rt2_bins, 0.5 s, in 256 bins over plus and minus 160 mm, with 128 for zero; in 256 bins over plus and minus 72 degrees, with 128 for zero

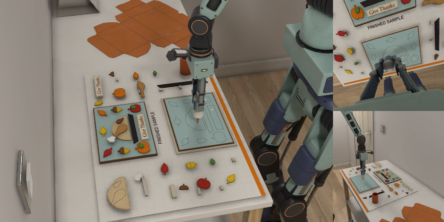R 410 25 111, 0 0 -100, -1 -100 0, 30. Base. Camera 711 1060 1018, -14 -74 -66, -98 20 -1

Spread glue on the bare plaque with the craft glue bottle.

0 129 129 127 127 128 128 207 128 128 128
